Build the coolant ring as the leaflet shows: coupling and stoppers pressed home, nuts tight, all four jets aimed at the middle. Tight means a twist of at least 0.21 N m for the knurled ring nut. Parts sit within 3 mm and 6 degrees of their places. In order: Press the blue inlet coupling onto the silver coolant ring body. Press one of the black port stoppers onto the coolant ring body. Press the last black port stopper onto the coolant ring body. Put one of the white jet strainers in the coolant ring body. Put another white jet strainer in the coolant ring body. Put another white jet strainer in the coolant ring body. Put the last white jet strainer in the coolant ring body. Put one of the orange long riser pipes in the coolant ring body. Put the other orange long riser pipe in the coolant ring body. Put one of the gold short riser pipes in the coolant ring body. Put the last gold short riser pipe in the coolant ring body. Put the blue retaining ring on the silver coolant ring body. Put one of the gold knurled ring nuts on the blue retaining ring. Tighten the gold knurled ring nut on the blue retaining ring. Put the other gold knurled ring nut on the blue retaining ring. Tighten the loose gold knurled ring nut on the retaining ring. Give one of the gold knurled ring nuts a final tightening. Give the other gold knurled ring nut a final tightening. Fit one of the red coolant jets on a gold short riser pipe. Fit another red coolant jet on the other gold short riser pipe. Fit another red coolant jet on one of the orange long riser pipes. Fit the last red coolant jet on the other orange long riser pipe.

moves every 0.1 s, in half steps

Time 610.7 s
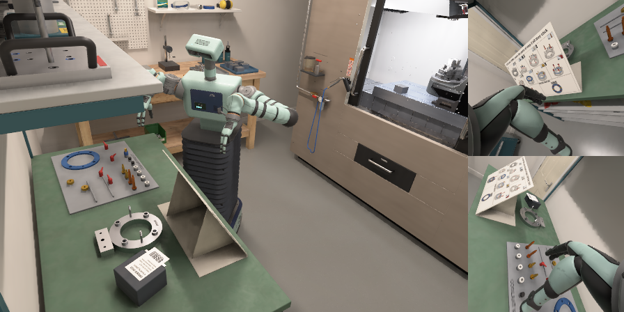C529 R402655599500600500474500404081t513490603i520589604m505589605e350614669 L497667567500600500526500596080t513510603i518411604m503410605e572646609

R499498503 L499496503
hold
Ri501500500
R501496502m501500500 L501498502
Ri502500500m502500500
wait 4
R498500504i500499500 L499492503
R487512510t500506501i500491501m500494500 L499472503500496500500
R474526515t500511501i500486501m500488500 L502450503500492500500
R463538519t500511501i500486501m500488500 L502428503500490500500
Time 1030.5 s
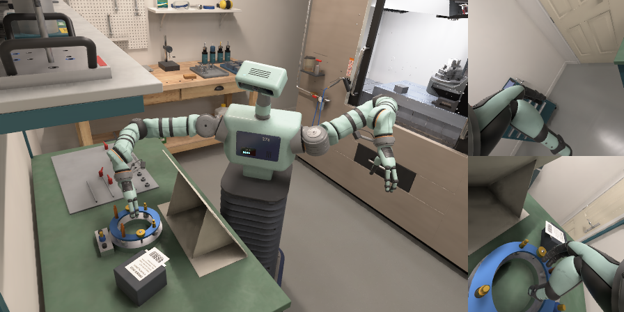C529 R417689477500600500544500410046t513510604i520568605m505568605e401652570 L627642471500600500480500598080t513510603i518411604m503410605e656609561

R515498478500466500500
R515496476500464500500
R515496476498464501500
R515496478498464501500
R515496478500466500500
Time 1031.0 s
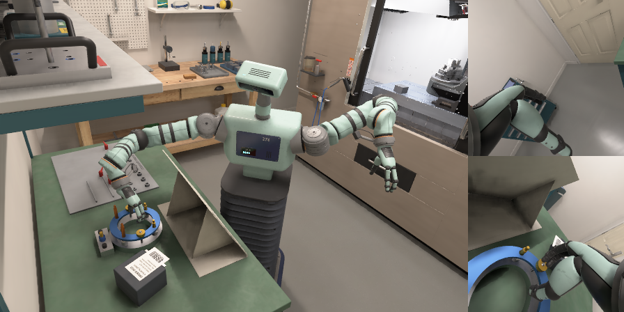C529 R421689470500600500572500430046t513510604i520568605m505568605e404658557 L627642471500600500480500598080t513510603i518411604m503410605e656609561

R515498478500466500500
R515498476498466501500
R517500473499476503500
R520502469501488502500
R516508475500496500500
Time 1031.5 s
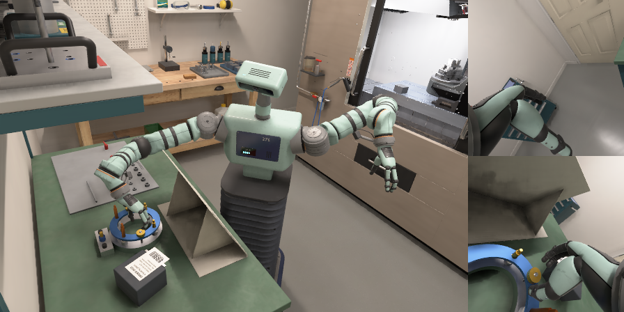C529 R426690462500600500585500448046t513510604i520568605m505568605e409660543 L627642471500600500480500598080t513510603i518411604m503410605e656609561

R510514485
R504510495
hold
hold
hold
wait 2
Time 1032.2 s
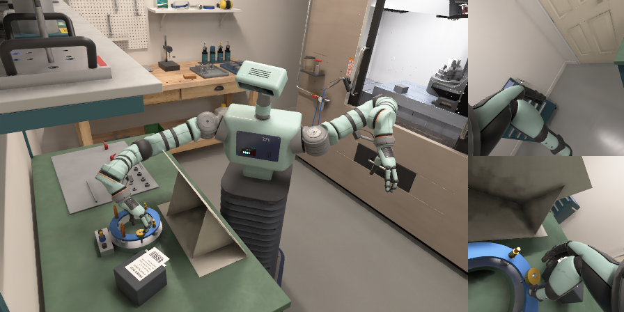C529 R426692460500600500585500448046t513510604i520568605m505568605e410662541 L627642471500600500480500598080t513510603i518411604m503410605e656609561

hold
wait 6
R502512504500498500500t500501500
R504528503t500509499i500496500m500496499
R502528504500498500500t500503500i500498500m500498500
R501522502500498500500t500507500i500496500m500497500
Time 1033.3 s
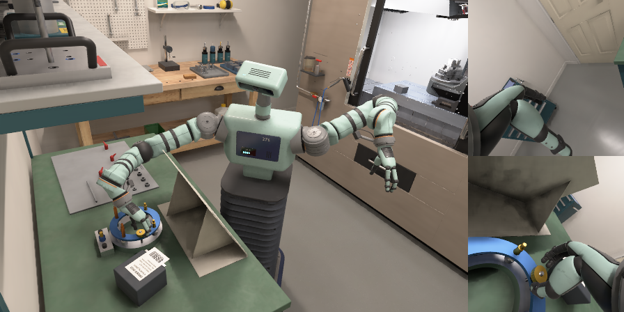C529 R427698460500600500586500449039t513515604i520566605m505566605e411664541 L627642471500600500480500598080t513510603i518411604m503410605e656609561

R501510502500498500500t501516497i499491499m500492499
Rt500502500i500499500m500499500
Rt500495500
Rt499491501m500503501
hold
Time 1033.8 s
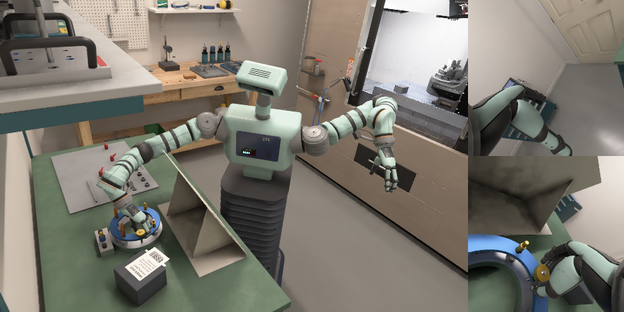C529 R427699460500600500586500450038t512514604i520565605m505565605e411665541 L628642472500600500480500598080t513510603i518411604m503410605e656609561

R501498502t500498500
Rt500506500i500496500m500495500
Rt500506500
Ri500496500m500495500
Rt500504500i500496500m500495500
Rt500504500i500496500m500495500
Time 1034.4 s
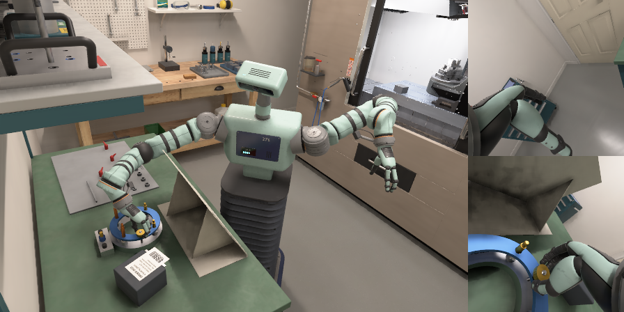C529 R427699460500600500586500450027t513520605i520559605m505559605e411665541 L627642471500600500480500598080t513510603i518411604m503410605e656609561

Rt500504500i500496500m501500500
R501496502500520500500t500499500i500496500m500501500
R499498503500556500500t500505499i500499500m500497499
R500498504500580500500t501513497i499496499m499493498
R500496504500586500500t502519495i499493498m499490497
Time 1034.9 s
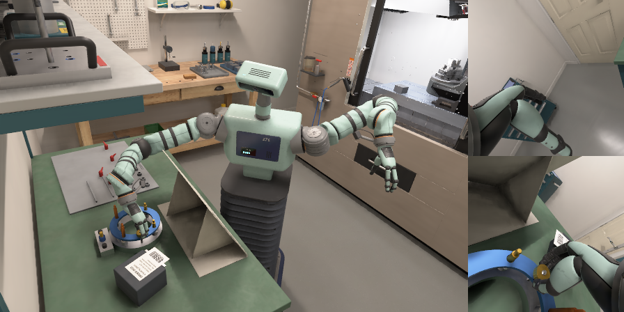C529 R427699460500600501556501417024t511522604i520557605m505559606e408664549 L628642472500600500480500598080t513510603i518411604m503410605e656609561

R501498502498588501500t503519494i499491497m499488496
R501498502498588501500t505519494i499490497m500487496e489484522
R500496500497568499500t507519494
R498496501497532499500t509518494
Rt511519494m499487495
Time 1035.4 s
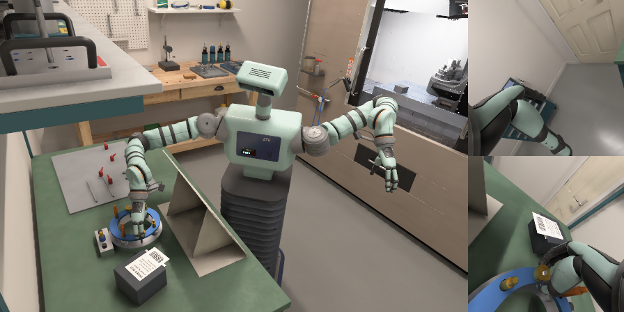C529 R427699460500600500504500400022t506523604i521555605m506558606e405661554 L628642471500600500480500598080t513510603i518411604m503410605e656609561

R496496502500502500500
Rt513520494i497492498
R499496503500500500500t506510498i498496499m499493498
R499496503500498500500t499500500i500499500m500500501
R499496503500490500500t499499500i501500500m500501500
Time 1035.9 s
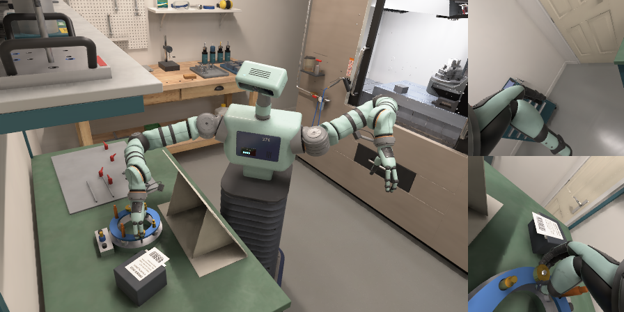C529 R427699460500600500506500400024t506522604i521557605m506559606e405661554 L628642471500600500480500598080t513510603i518411604m503410605e656609561

R499498503500480500500t500499500i501501500m500502500
R497498504500462500500t500498499i500502499m500502499
R499498503500440500500t500497500i500502500m500503500
R499498503500446500500t502494500i499506500m500504500
R501496502500474500500t504495501m500503500
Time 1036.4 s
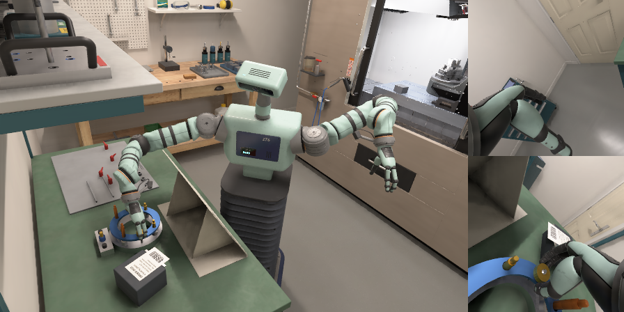C529 R427699460500600500544500410033t507517604i521562605m506563606e406663553 L627642471500600500480500598080t513510603i518411604m503410605e656609561

R501496502500492500500t505497500i499503500
Rt504499500m499500499
Ri499500500
Rt502505500i499495500m499494499
Rm500495500
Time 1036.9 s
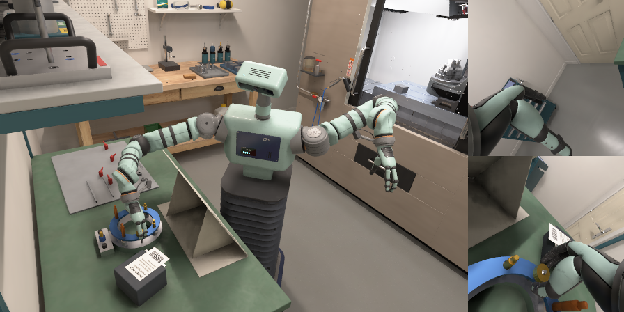C529 R427699460500600500546500411032t512517604i520562605m505561605e406663552 L627642472500600500480500598080t513510603i518411604m503410605e656609561

hold
Rt500503500i500496500m500501500
Ri500496500m500501500
Rt500503500i500501500
R501498502500516500500t501502500i500499500m500498500
R501498502500542500500t501508499i499495499m500495499
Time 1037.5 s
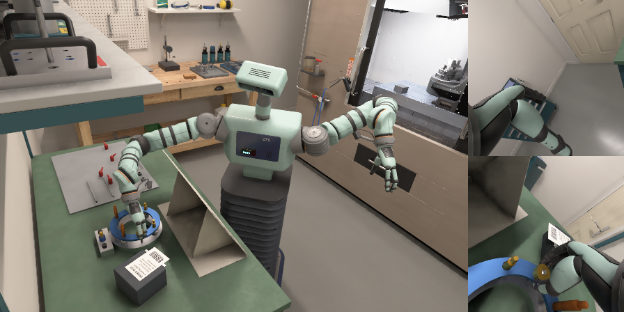C529 R427699460500600500541500409027t512521604i520559605m505561605e406662553 L627642471500600500480500598080t513510603i518411604m503410605e656609561

R501496502500558500500t501510497i499493498m500494498
R501496502500562500500t502513497i499492498m500494498
R501496502500548500500t504515496i499491498m500493498
R499496503498524501500t505516495m499492497
Rt505517495m499491497
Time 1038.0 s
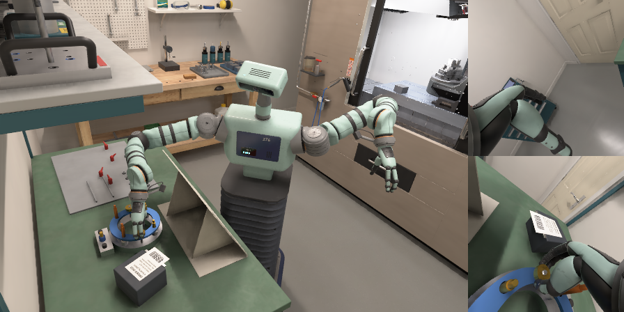C529 R427699460500600500499500400023t510523604i520557605m506559605e405659554 L628642471500600500480500598080t513510603i518411604m503410605e656609561

Rt506520493i498491497m499490496
Rt506522492i498489497m499489496
Rt506523492m500488496
hold
Ri497488496
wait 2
R499496503500498500500t504513496i499493498m499493498
R499496503500494500500t500501500i500499500m500499500
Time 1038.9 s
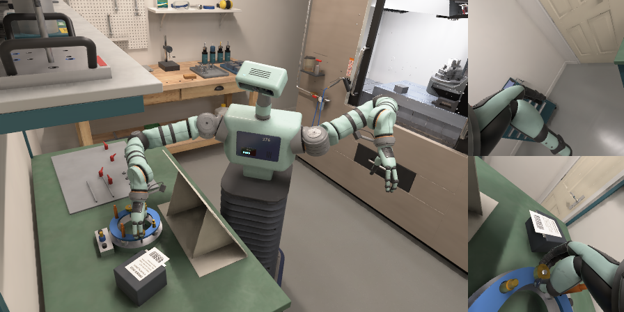C529 R427699460500600500499500400022t511523604i520557605m506559605e404659554 L628642471500600500480500598080t513510603i518411604m503410605e656609561

R499496503500484500500t500499500i501501500m500501500
R499496503500470500500t500499500i500502500m500502500
R499498503502444499500t500499500i500502500m500502500e505516493
R499498503502424499500t500498500i500502500m500503500
R501498502499446498500t501494500i499504500m500505500
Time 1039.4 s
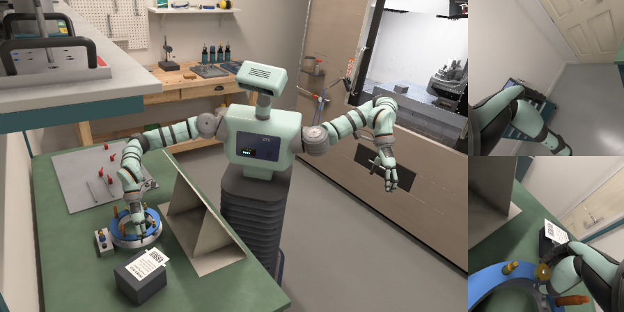C529 R427699461500600501539501408028t511521604i521560605m505562605e405662553 L627642472500600500480500598080t513510603i518411604m503410605e656609561

Rm500504500
R501496502m500501500
Rt501498500m500498500
Rt501503500i500497500m500497500
Rt501505500i500495500m500495500
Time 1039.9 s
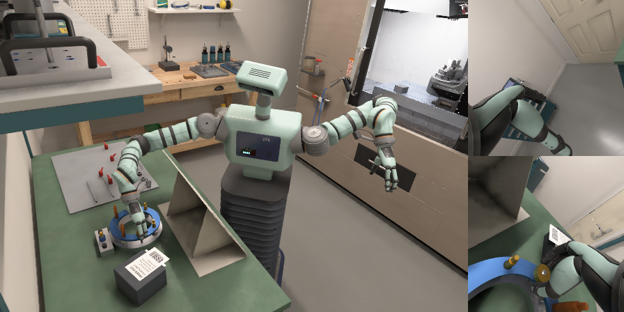C529 R427699461500600500547500412035t512516604i520563605m505564605e406662552 L628642472500600500480500598080t513510603i518411604m503410605e656609561

Ri500495500m500495500
Rt500504500i500495500m500495500
Ri500495500m500495500
Rt500503501i500495500m500500499
Rt500504499i499498499m500497499
Rt501514496i499493498m500492497
Rt502522492i498490496m499488496
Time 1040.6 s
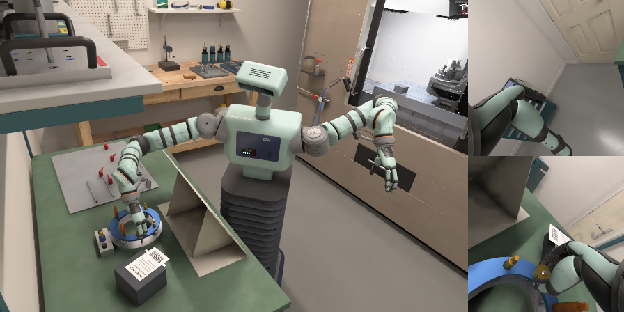C529 R427699460500600500547500412023t513522604i520557605m506559605e406662552 L627642471500600500480500598080t513510603i518411604m503410605e656609561

Rt502516495i499491498m499490497
R499496503498504501500t502517495i499490498m500489497
R499496503500526500500t502517495
R501496502500552500500t502518494i498489497m500489496
R501498502500562500500t503521493i498488496m499488495
